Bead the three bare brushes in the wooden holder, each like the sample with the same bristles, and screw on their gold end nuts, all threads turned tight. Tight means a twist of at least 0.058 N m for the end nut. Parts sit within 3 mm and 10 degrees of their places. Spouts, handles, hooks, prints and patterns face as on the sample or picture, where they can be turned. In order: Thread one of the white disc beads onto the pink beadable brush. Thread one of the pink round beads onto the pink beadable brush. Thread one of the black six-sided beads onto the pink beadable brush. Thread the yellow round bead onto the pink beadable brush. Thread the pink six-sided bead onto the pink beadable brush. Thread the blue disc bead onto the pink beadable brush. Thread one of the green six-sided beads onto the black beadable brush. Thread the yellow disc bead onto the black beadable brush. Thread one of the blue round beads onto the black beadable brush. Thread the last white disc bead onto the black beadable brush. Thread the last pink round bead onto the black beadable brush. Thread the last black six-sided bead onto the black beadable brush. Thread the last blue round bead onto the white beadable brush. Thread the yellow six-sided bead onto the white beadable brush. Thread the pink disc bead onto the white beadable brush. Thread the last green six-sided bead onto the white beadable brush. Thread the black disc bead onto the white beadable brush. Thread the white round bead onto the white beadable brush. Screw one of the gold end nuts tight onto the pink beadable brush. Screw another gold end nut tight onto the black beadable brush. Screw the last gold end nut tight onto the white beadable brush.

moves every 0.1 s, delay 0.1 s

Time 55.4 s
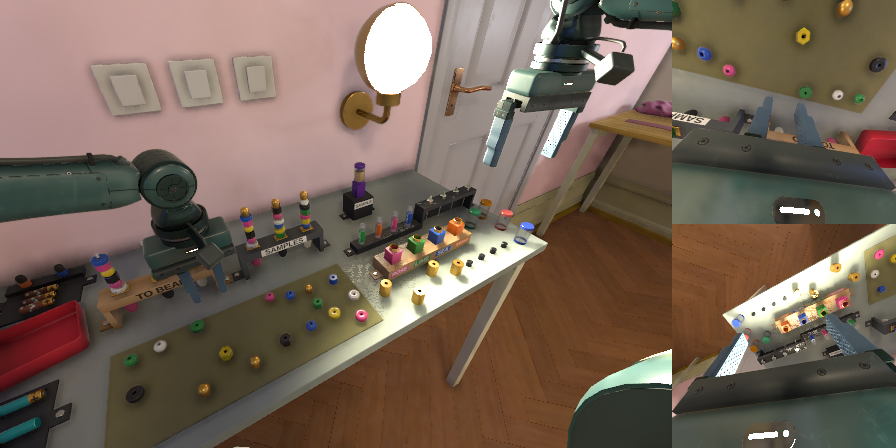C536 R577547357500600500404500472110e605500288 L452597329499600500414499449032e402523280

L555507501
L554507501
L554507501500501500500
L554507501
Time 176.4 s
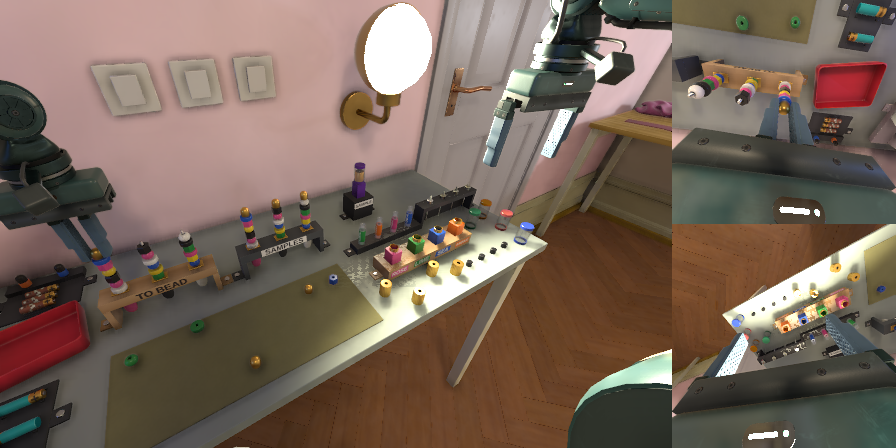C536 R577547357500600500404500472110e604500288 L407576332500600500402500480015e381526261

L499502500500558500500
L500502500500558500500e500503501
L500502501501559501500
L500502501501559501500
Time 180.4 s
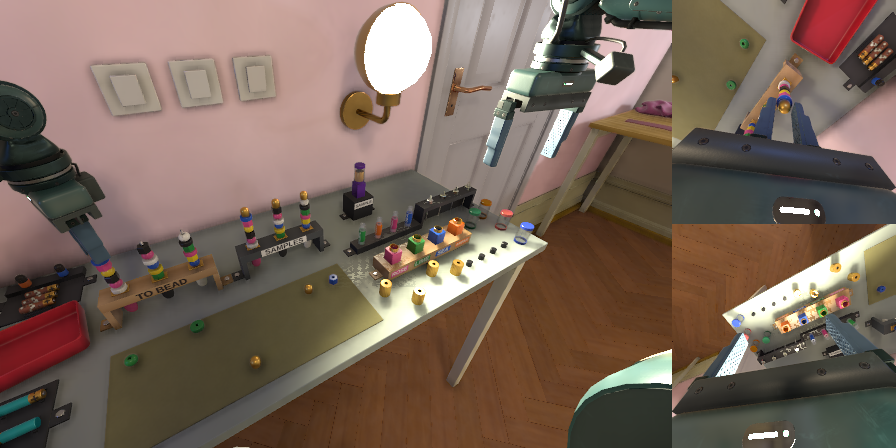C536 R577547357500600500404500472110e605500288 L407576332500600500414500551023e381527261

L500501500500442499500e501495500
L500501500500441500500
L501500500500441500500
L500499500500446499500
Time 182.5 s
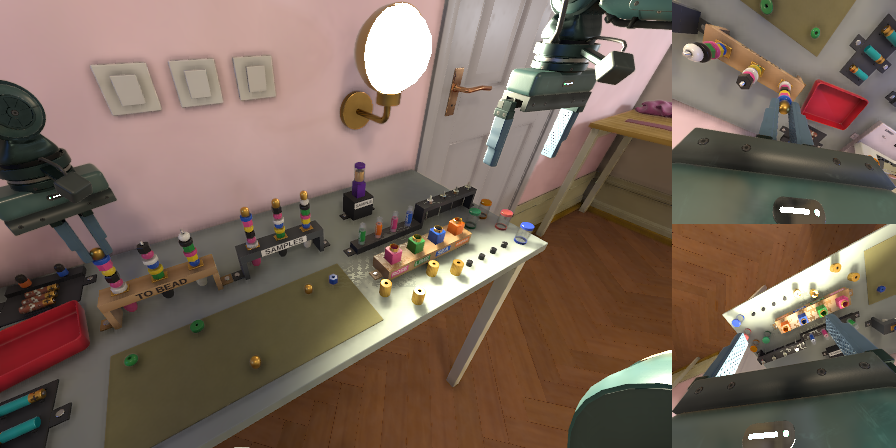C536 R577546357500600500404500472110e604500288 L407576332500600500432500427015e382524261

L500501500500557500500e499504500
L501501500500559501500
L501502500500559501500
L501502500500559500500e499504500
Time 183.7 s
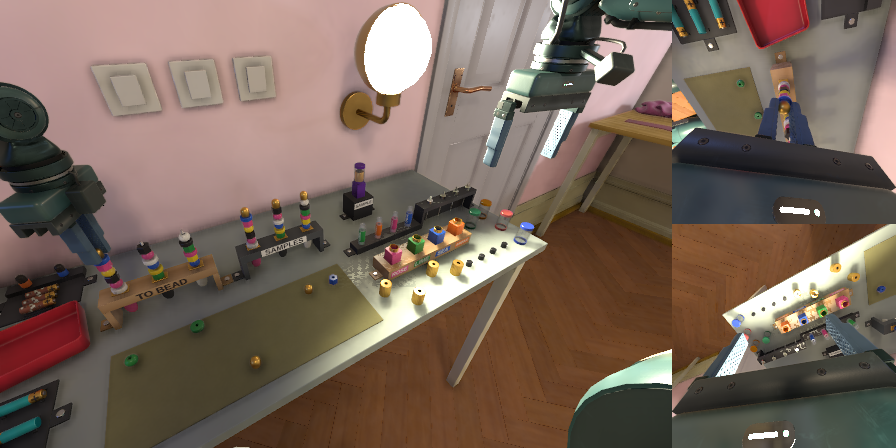C536 R577547357500600500404500472110e605500288 L407576332500600499500501600016e381528262

L500500500501559500500
L500500501501559500500e500501501
L500500501500559500500
L500500501501559500500
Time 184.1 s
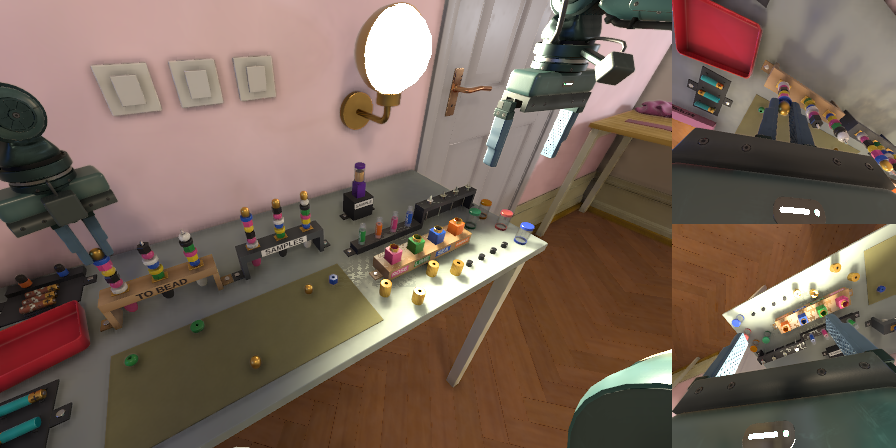C536 R577546357500600500404500472110e605500288 L407576332500600500574500567016e381530262

L500501500501559500500e499502499
L500501500501556500500
L501500500500536500500
L500500500500514500500
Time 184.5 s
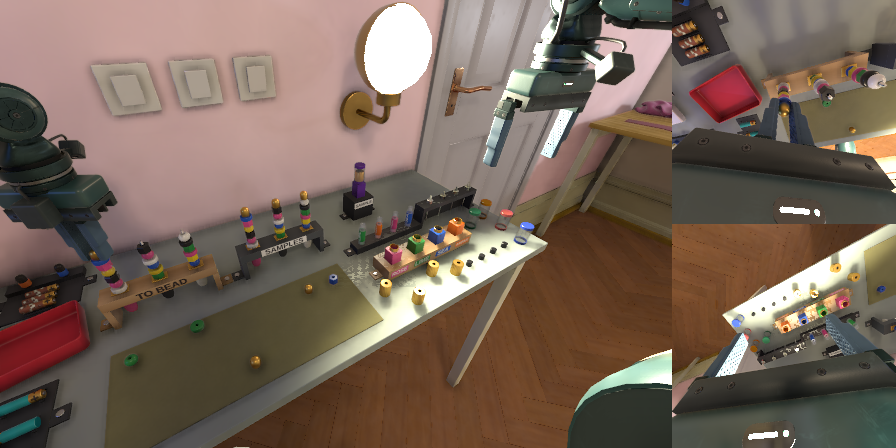C536 R577546357500600500404500472110e604500288 L407576332500600500599500484016e381531262

L500500500
hold
L500500500500500500512
hold
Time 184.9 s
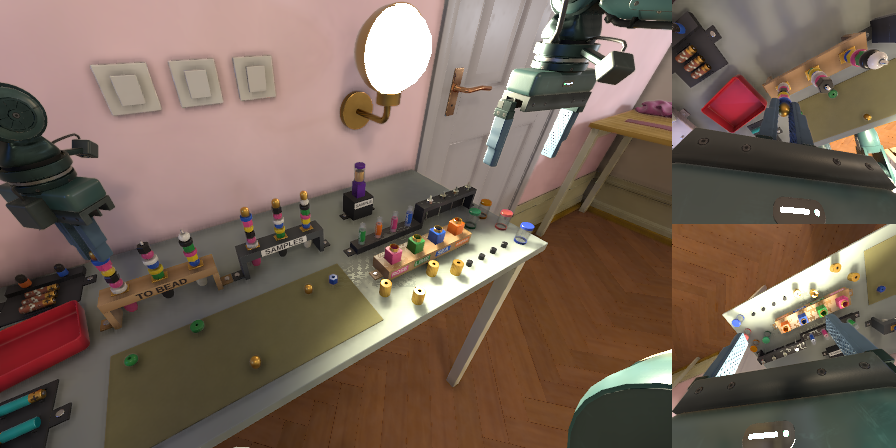C536 R577546357500600500404500472110e604500288 L407576332500600500598500479015e381531262

hold
hold
L500500500500496500500
L500500500500479500500
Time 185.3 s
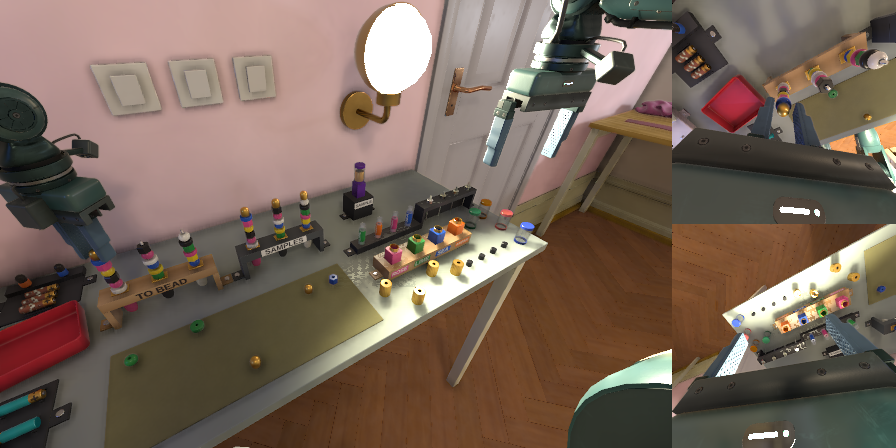C536 R577546357500600500404500472110e604500288 L407576332500600500598500479027e381531262

L500500500500460500500
L500500500500450500500e500496499
L500500500500448500500
L500500500500447499500
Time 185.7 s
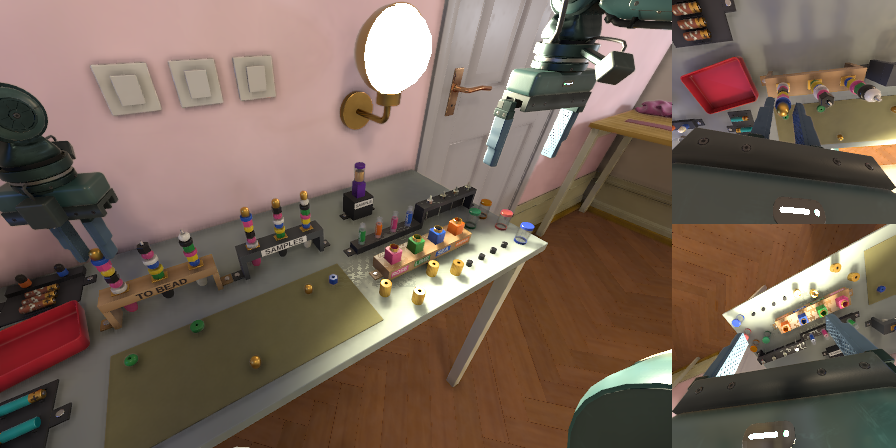C536 R577546357500600500404500472110e605500288 L407577332500600500597500526027e381530262

L500501500499447499500e501496500
L500500500499447499500
L500499500500447500500
L500500500500447500500
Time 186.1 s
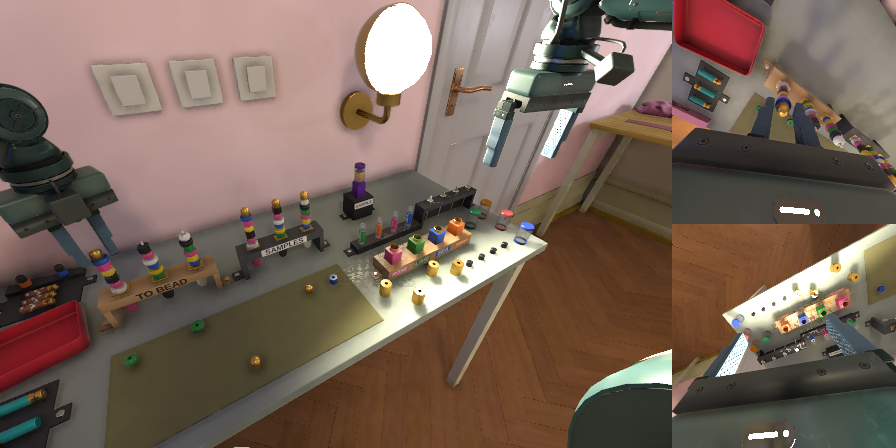C536 R577547357500600500404500472110e605500288 L407577332500600500553500585027e381529262

L500500500500447500500
L500500500500448500500e501496501
L500500500500447500500
L500500500500447499500
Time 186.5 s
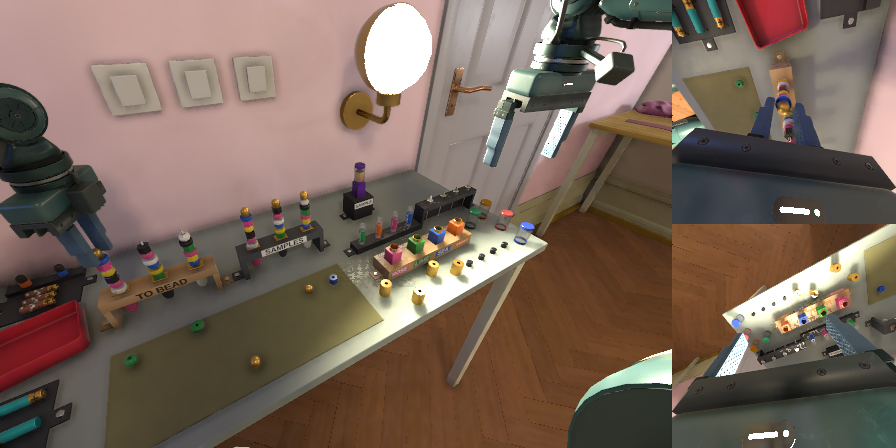C536 R577547357500600500404500472110e605500288 L407577332500600500472500596027e381528262

L501499500500450499500e501495500
L500492500500465499500
L501483498500480500500
L506479490500485500500
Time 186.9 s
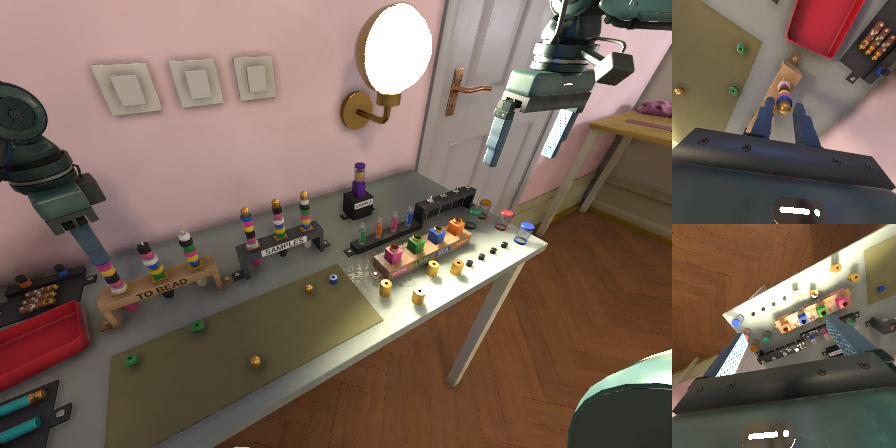C536 R577547357500600500404500472110e605500288 L407575332500600500424500565027e381526261

L513482481499484500500
L522494475500482500500
L530508474500481500500
L535518479500480499500
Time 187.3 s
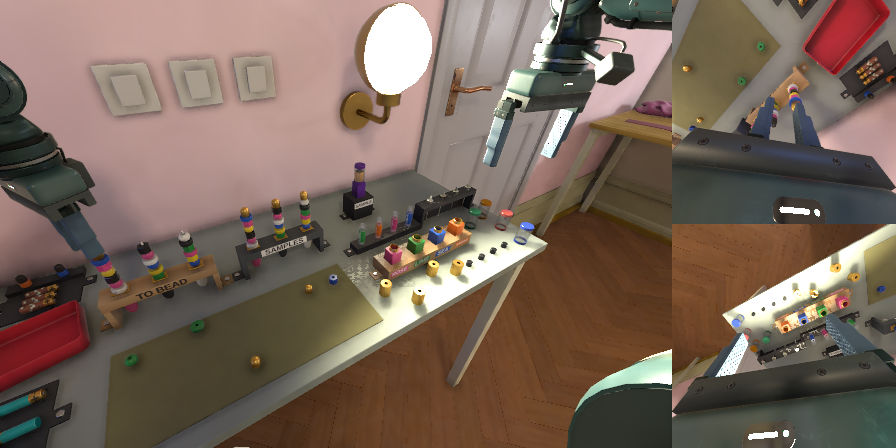C536 R577547357500600500404500472110e605500288 L414570324500600501410499543027e379524257

L537524486499479499500e503503506
L538526490499479500500e507501511
L539527490500480500500e508502513
L538526490500480499500
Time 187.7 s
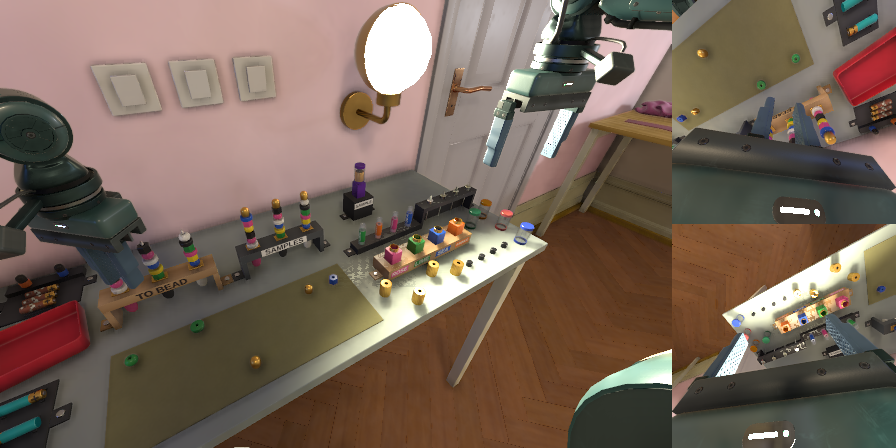C536 R577547357500600500404500472110e605500288 L427578318500600500402500518027e380525259

L538526490500480499500
L538526490500480499500
L539526490500479499500
L538526490500479500500
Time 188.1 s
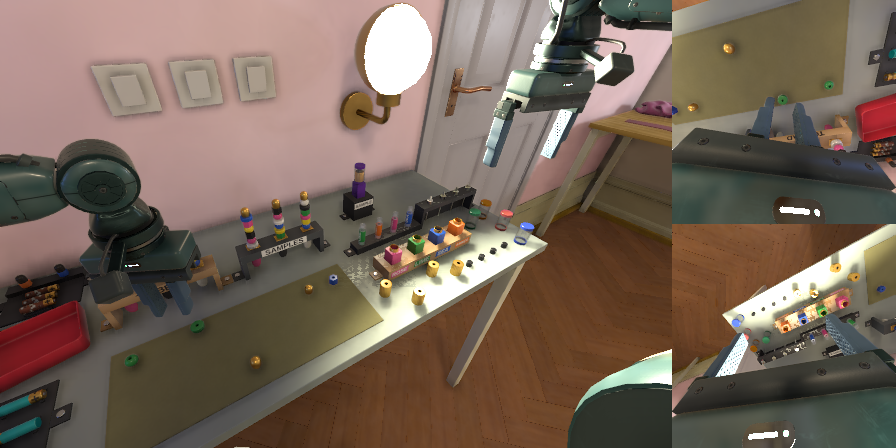C536 R577547357500600500404500472110e605500288 L443589313500600500401500490027e385527266

L538526490500479500500e519505521
L538525489500480499500e523506522
L538523490500481499500e523507521
L531519492500488499500
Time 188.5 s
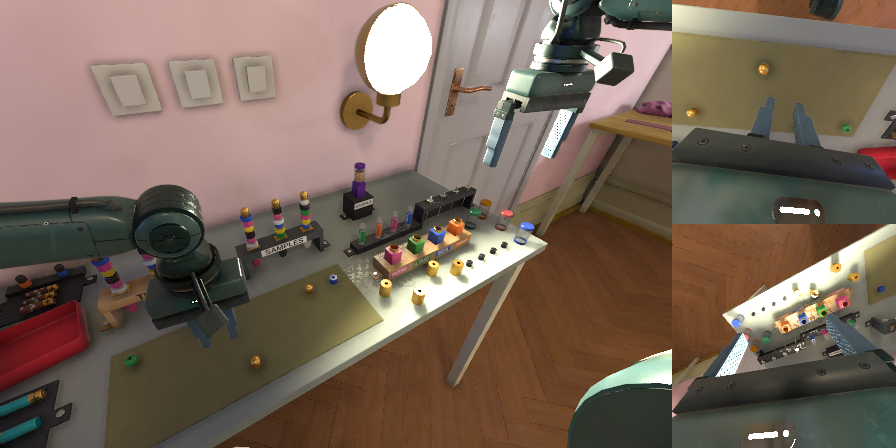C536 R577547357500600500404500472110e605500288 L460601308500600500409500458027e396531277

L522512494500495500500
L511506496
hold
hold
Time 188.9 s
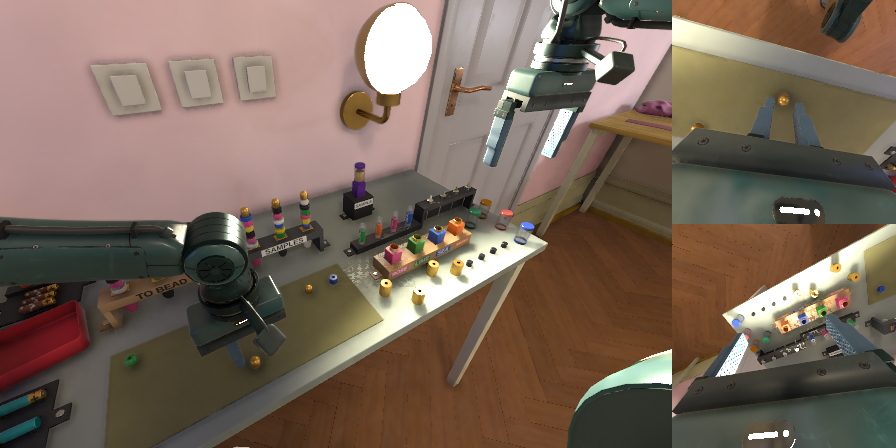C536 R577546357500600500404500472110e604500288 L468605305500600500413500451027e400532281

hold
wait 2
L499499501
hold
hold
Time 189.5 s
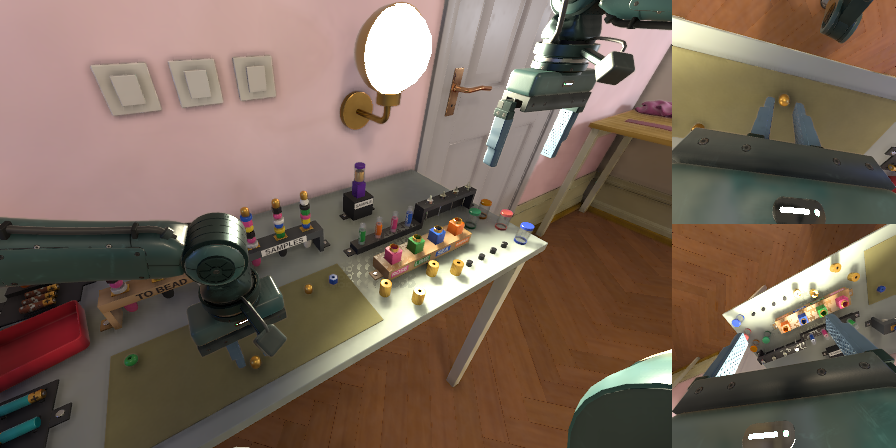C536 R577546357500600500404500472110e604500288 L468605306500600500413500451027e400532280

hold
L500506500
L500512499
L500514499
L500512500
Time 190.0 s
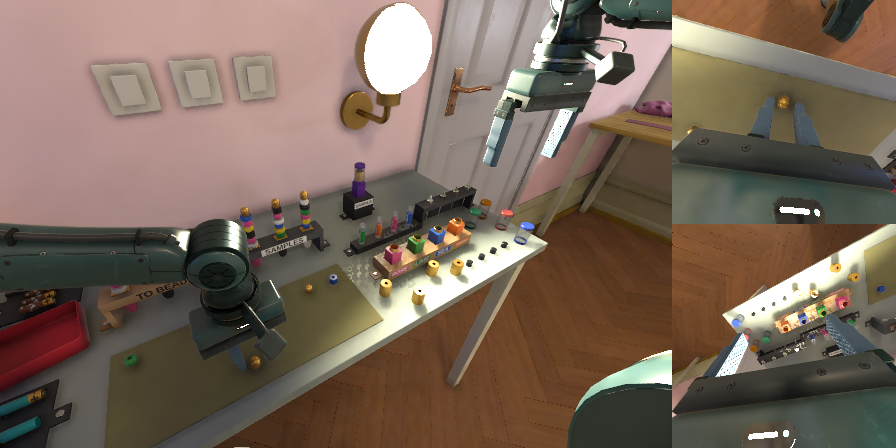C536 R577546357500600500404500472110e605500288 L468608306500600500413500451027e400533281

L500508500
hold
hold
L500500500500500500473
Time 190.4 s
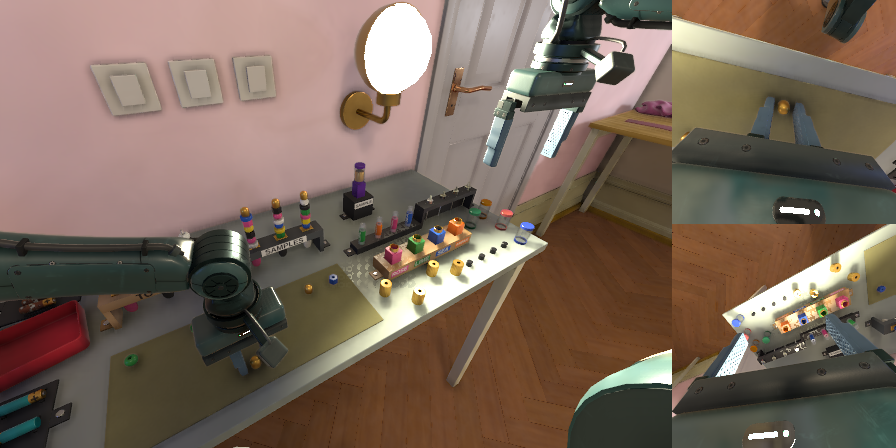C536 R577546357500600500404500472110e605500288 L468611306500600500413500451027e400535281

hold
hold
hold
hold
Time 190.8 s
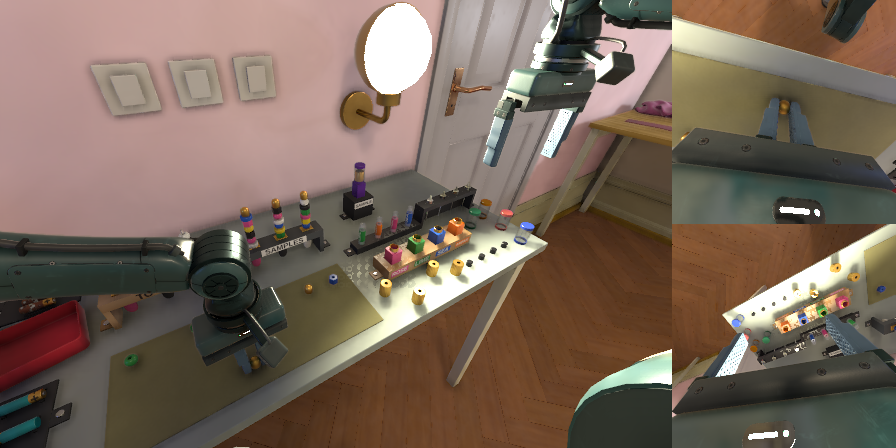C536 R577546357500600500404500472110e605500288 L468611306500600500413500451015e400535281

hold
L500491500
L499482501500499500500
L494473504500493500500
L489470507500486499500
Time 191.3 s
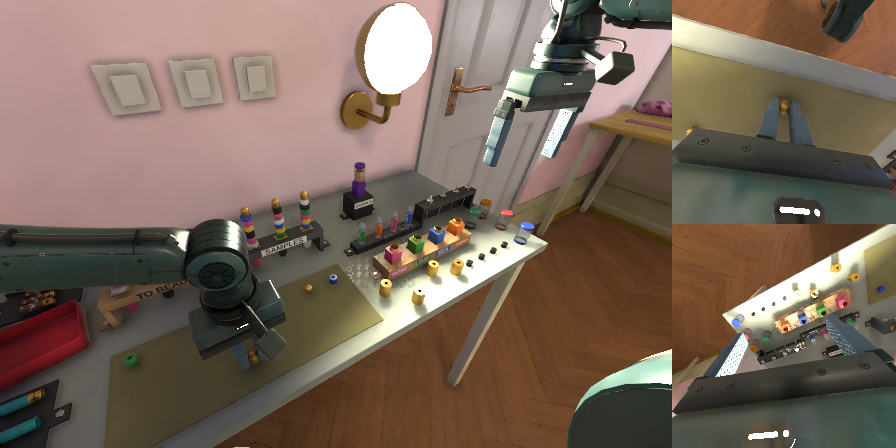C536 R577546357500600500404500472110e604500288 L467606306500600500413500450015e400534281

L483471511500481500500e489483489
L478475514500480500500e490485489
L476478517500480500500e490488489
L475479517500480500500
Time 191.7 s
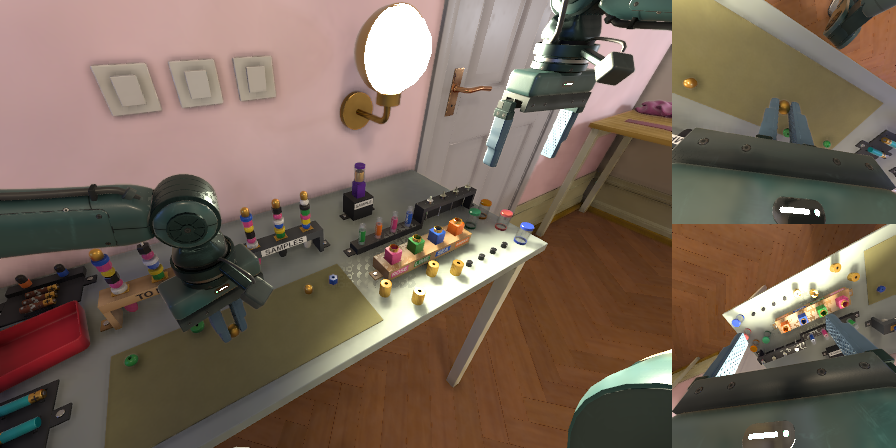C536 R577547357500600500404500472110e604500288 L460595311500600500429500429015e395528276

L475479517500480500500
L475479517500480500500
L475480516500481500500
L475480517500481500500
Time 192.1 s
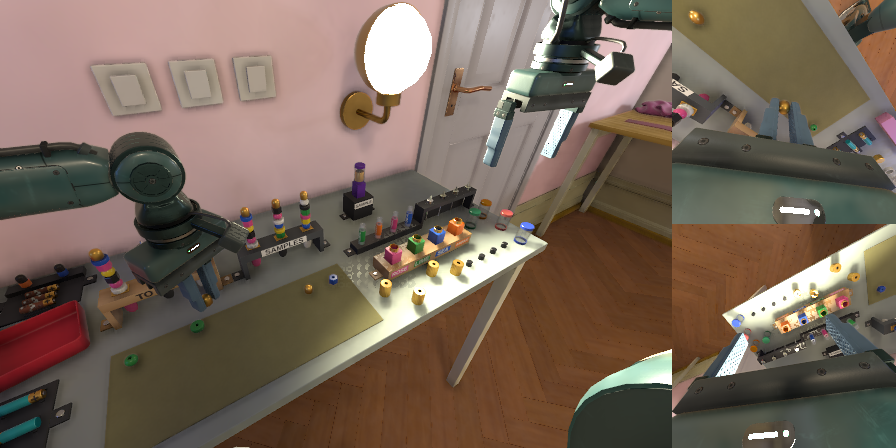C536 R577547357500600500404500472110e605500288 L449585319500600500455500411015e391523271

L475480517500480500500
L475480517500480500500
L475479516500480500500
L475479516500480500500e500490496
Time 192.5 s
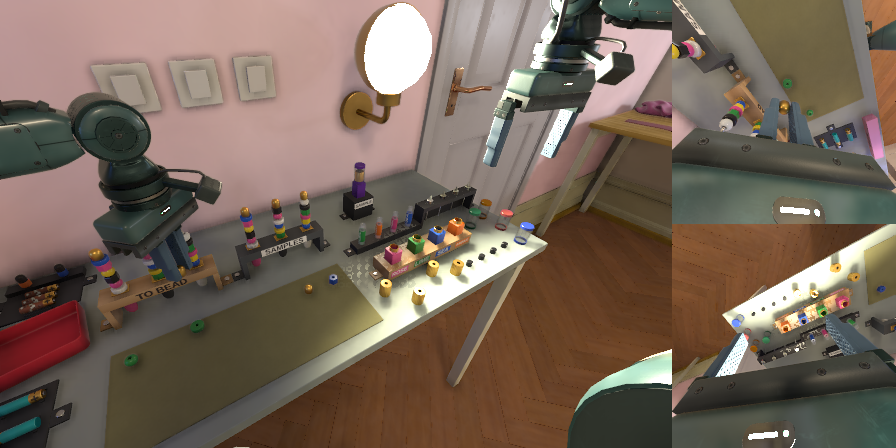C536 R577547357500600500404500472110e605500288 L440578325500600500479500402015e390522270

L475481517500480500500e502490498
L474482518500481500500
L473485518500481500500
L473488518500481500500
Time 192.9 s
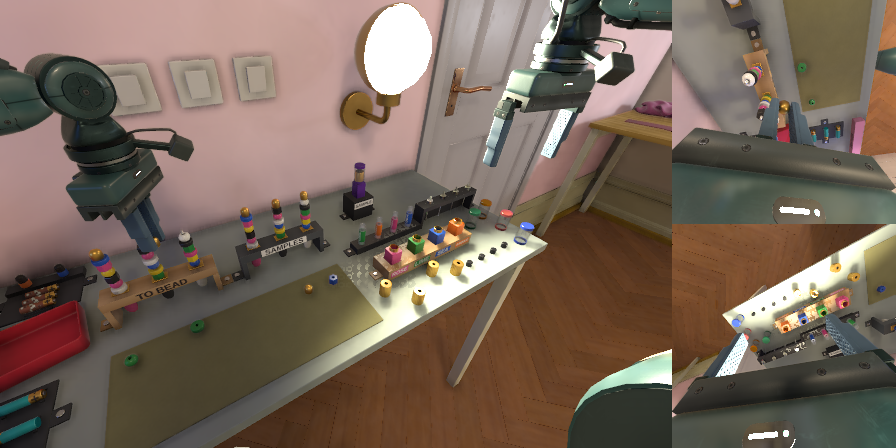C536 R577547357500600500404500472110e605500288 L429570333501600500507500400015e390518269

L477493516500483501500
L482497513500485501500
L490500507500478500500
L496500503500469500500e502495499
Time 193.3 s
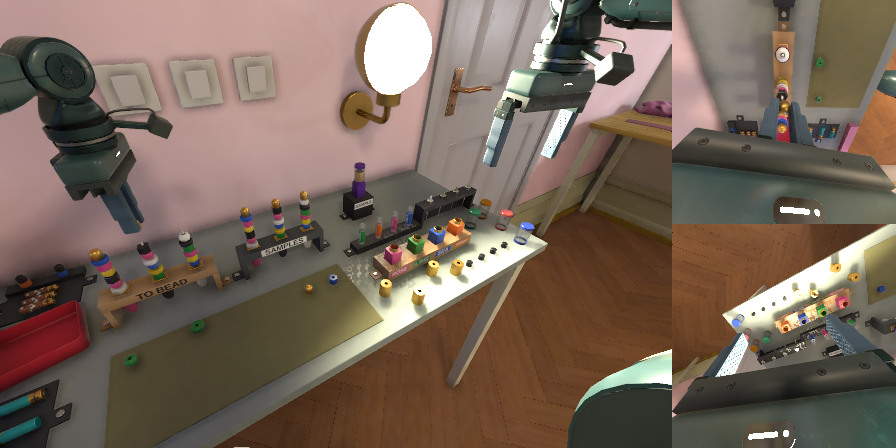C536 R577547357500600500404500472110e605500288 L420567339500600500532500405015e392518270

L500500500500464500500
L501500500500465500500
L500501500500477500500
hold
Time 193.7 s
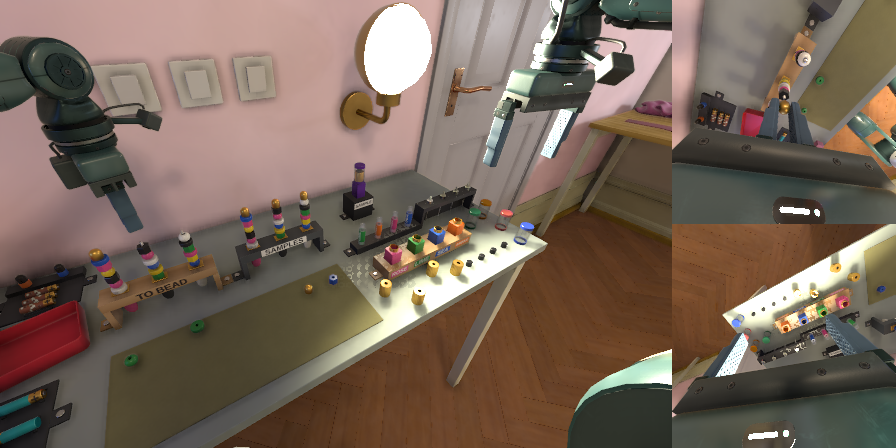C536 R577547357500600500404500472110e605500288 L420567339500600500572500431015e392516270

hold
L500500500500500500500
L500501500
L501506499
L501511499
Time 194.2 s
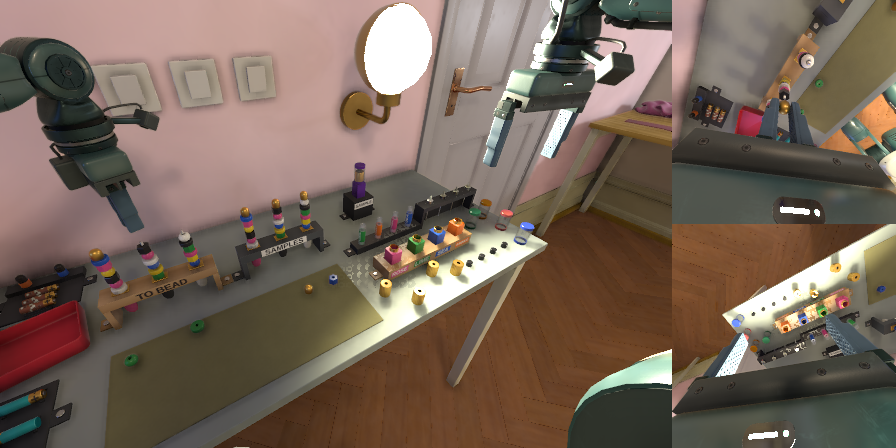C536 R577547357500600500404500472110e605500288 L420568339500600500575500434015e392516270

L500514500
L500514500
L500511500
L500508500
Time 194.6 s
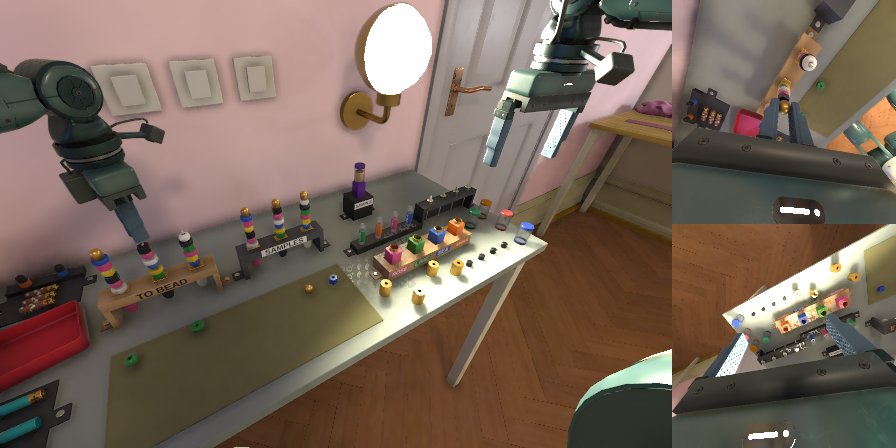C536 R577547357500600500404500472110e605500288 L420574339500600500575500433015e391519270

L500505500
L500504500500504500500
L500502500500523500500e500500500
L500502500500544500500
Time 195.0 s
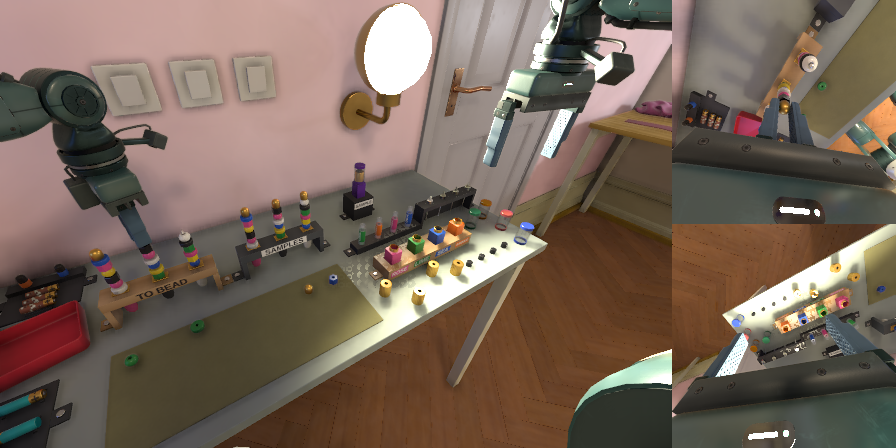C536 R577547357500600500404500472110e604500288 L420575339500600500571500430015e391520270

L500502500500556500500
L499502500500558500500
L499503500501559500500e498504500
L499503500501559501500
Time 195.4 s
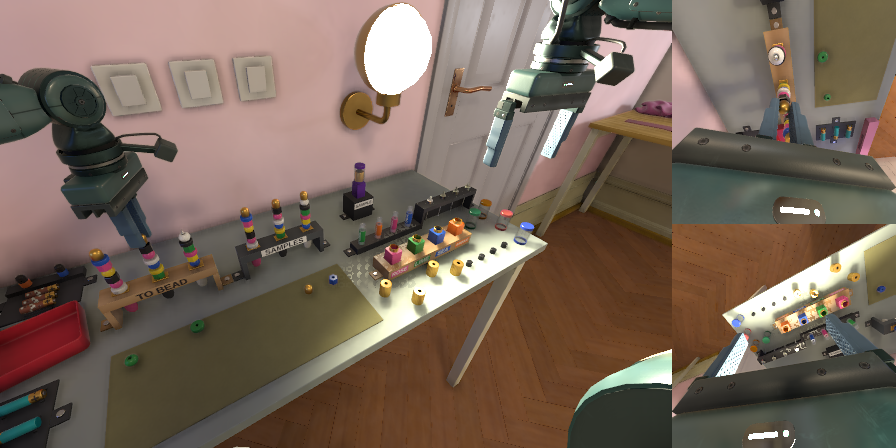C536 R577547357500600500404500472110e604500288 L420575339500600500502500400015e390522270

L500502500501559501500
L500502501500559501500
L500502501500559500500e500505502
L500502500500559500500
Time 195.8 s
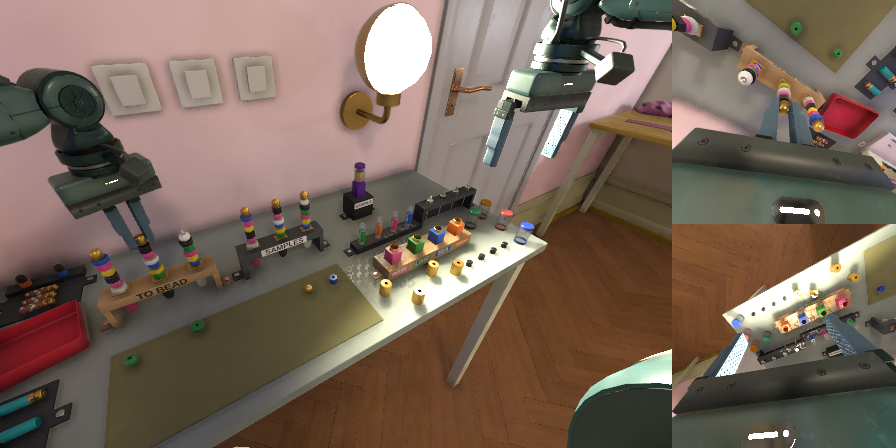C536 R577547357500600500404500472110e605500288 L420575339500600500427500432015e390524270

L500502500500559500500
L500502500500559501500e500503501
L500503500500560501500
L500503501500560501500
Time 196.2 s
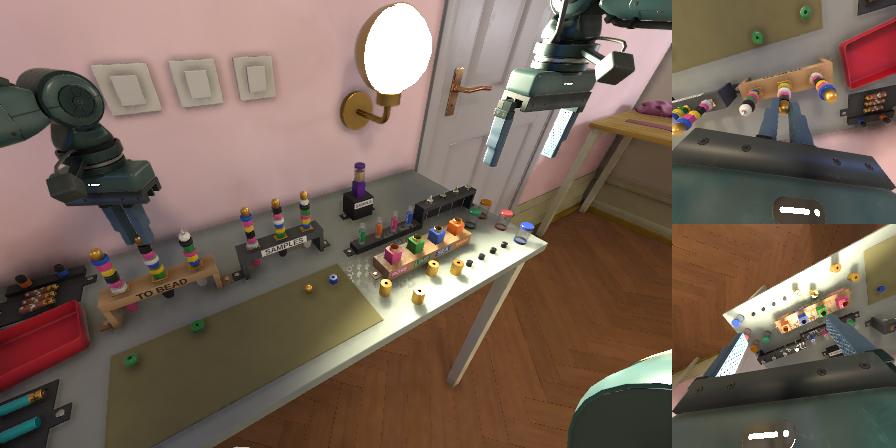C536 R577546357500600500404500472110e604500288 L420575339500600500400500508015e390525271

L500503501500559500500e500504501
L500502500500559500500
L500503500501559501500
L500503500501559501500
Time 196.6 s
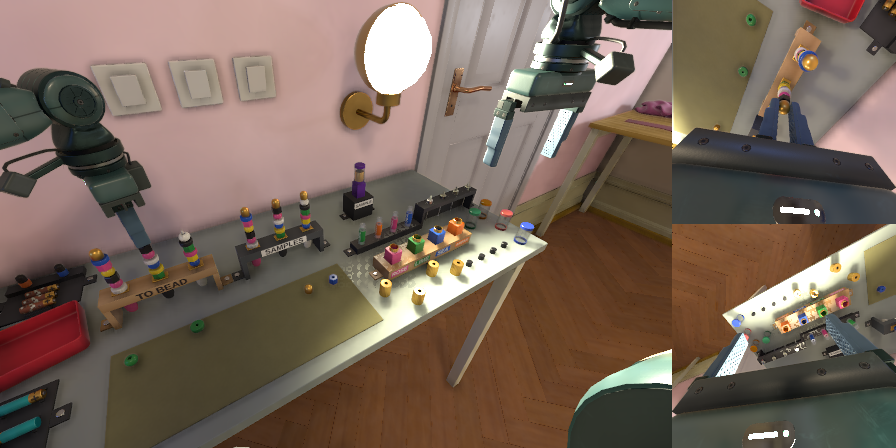C536 R577546357500600500404500472110e604500288 L420575339500600500439500579015e389526271

L499503500500559501500e500502501
L499502501500560500500
L500502501500559500500
L500502500500559500500e500503501
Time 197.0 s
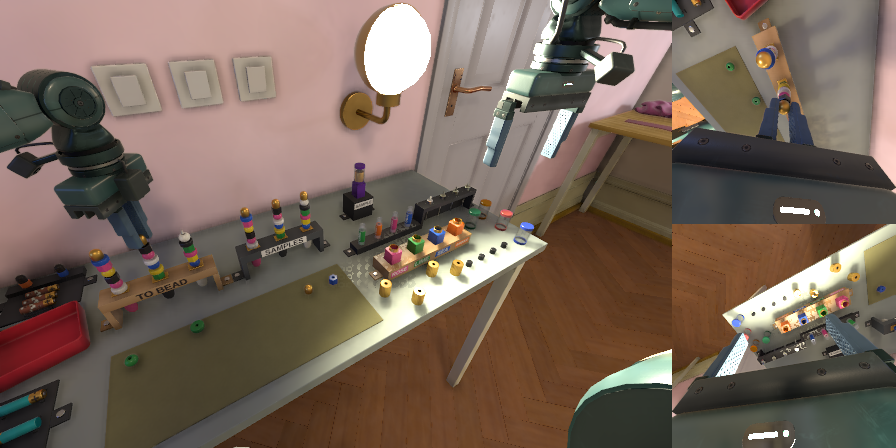C536 R577547357500600500404500472110e604500288 L420575339500600500518500598015e389528271

L500502500501559501500
L500502500501560501500
L500502501500560501500e500504500
L500502501500559500500
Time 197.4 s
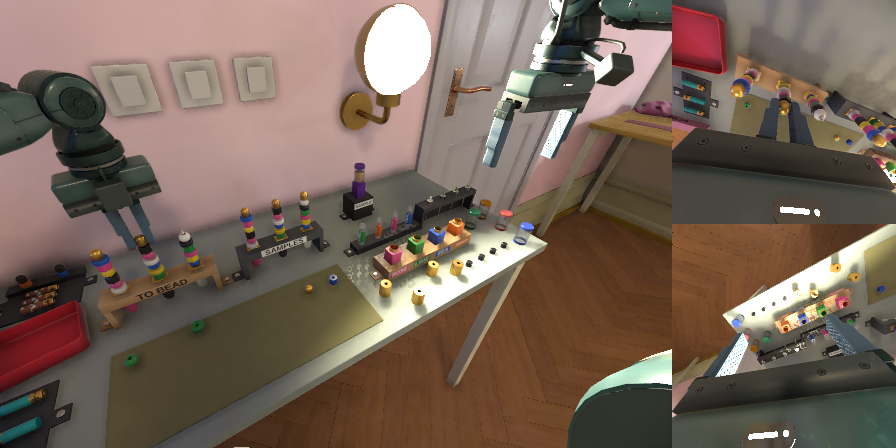C536 R577547357500600500404500472110e605500288 L420575339500600500585500553015e389530271

L500502500500559500500e500501500
L500503500500555500500
L500502500500536500500
L500502501500515500500
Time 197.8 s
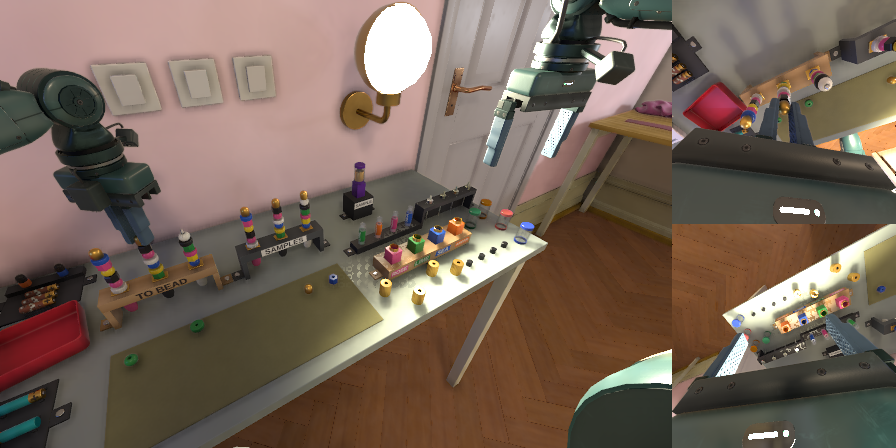C536 R577546357500600500404500472110e604500288 L420575339500600500597500477015e389530272

hold
hold
L500502500500500501510
L500502500500500501508
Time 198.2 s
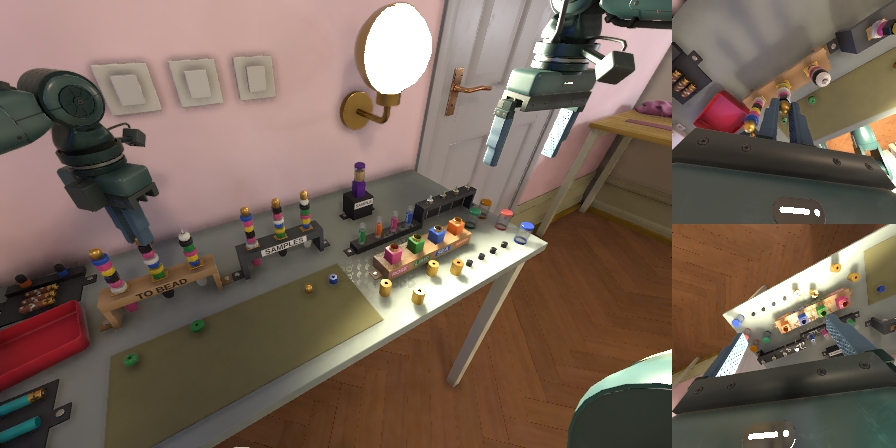C536 R577546357500600500404500472110e604500288 L420575339500600500596500471016e389530272

L500501500500500500500
L500500500
L500500500500496500500
L500500500500477500500
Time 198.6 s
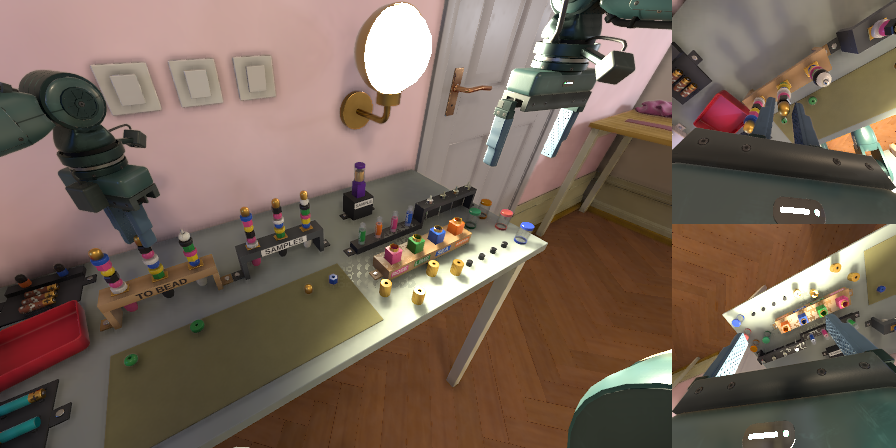C536 R577546357500600500404500472110e604500288 L420575339500600500596500472025e389530272

L500499500500456500500e500496499
L500499500500444500500
L500499500500441500500
L500500500500441499500e500497500
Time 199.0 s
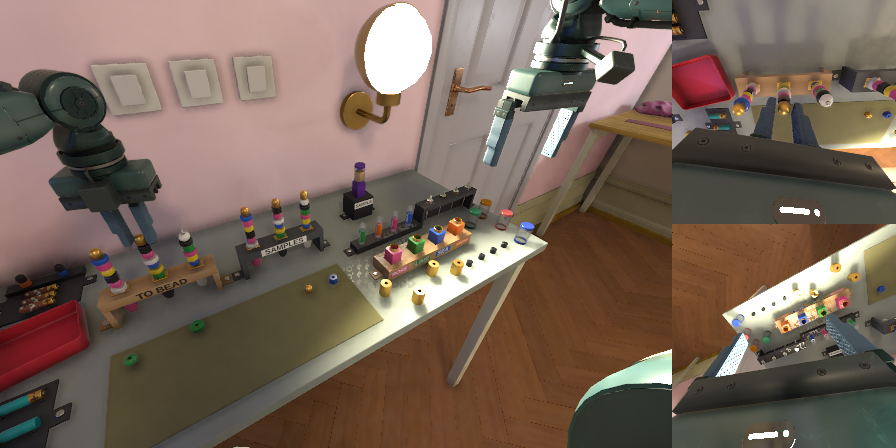C536 R577546357500600500404500472110e604500288 L420575339500600500594500533023e389529272

L500499500500442499500
L500499500500441500500
L500500500499442500500e501497500
L500500500499441500500
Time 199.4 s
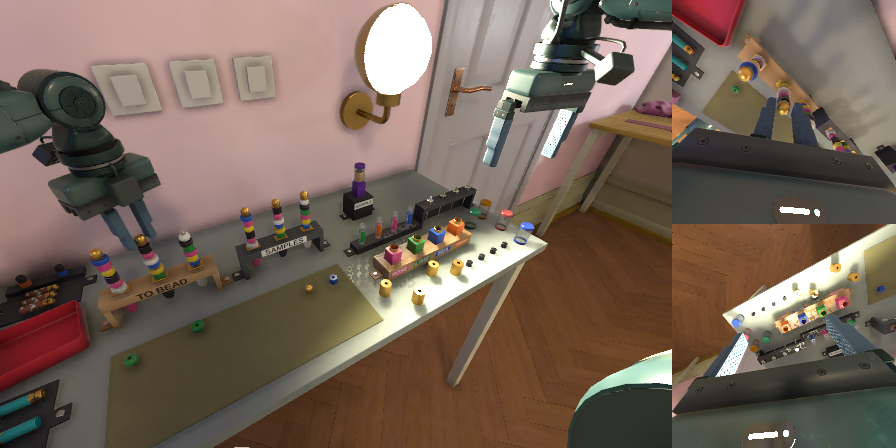C536 R577547357500600500404500472110e605500288 L420575339500600500539500592023e389529271

L500499500500441500500
L500500500500442500500e500497499
L500500500500442499500
L500500500500441499500e500493498
